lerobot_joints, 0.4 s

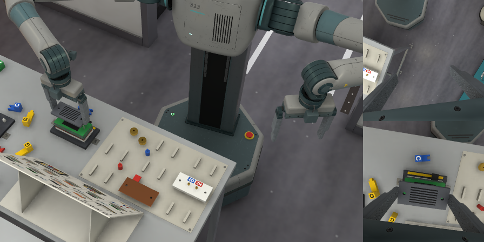R joints 102 65 -100 118 -86 88 -118, 511 -365 962, 0 0 -100, 17 99 0, 119. L joints 129 66 -111 124 111 -95 78, 449 360 1092, 0 0 -100, -39 92 0, 128. Torso joints 678. Base. Camera 1325 264 2279, -56 -17 -81, -31 95 2
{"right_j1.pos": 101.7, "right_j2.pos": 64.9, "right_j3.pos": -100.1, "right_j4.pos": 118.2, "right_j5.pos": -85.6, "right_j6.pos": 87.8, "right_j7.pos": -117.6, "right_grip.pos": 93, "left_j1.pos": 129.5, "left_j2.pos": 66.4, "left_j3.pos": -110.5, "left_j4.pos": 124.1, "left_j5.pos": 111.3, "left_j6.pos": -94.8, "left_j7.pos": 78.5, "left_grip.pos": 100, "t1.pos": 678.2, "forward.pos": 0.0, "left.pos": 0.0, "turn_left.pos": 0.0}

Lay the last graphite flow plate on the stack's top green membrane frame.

{"right_j1.pos": 101.6, "right_j2.pos": 64.7, "right_j3.pos": -100.0, "right_j4.pos": 118.1, "right_j5.pos": -85.5, "right_j6.pos": 87.8, "right_j7.pos": -117.4, "right_grip.pos": 89, "left_j1.pos": 129.5, "left_j2.pos": 66.4, "left_j3.pos": -110.5, "left_j4.pos": 124.1, "left_j5.pos": 111.3, "left_j6.pos": -94.8, "left_j7.pos": 78.5, "left_grip.pos": 100, "t1.pos": 678.2, "forward.pos": 0.0, "left.pos": 0.0, "turn_left.pos": 0.0}
